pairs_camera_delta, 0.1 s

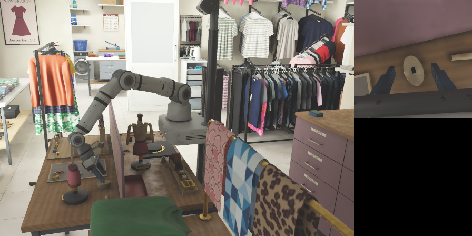R -365 284 1528, 48 82 30, 11 29 -95, 68. Base. Camera 786, 2 -96 -29

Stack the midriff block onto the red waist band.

position x=+2 y=+23 z=+7 rotation rx=-0.1 ry=+0.0 rz=+0.1 | base forward=+0 left=+0 turn_left=+0.0
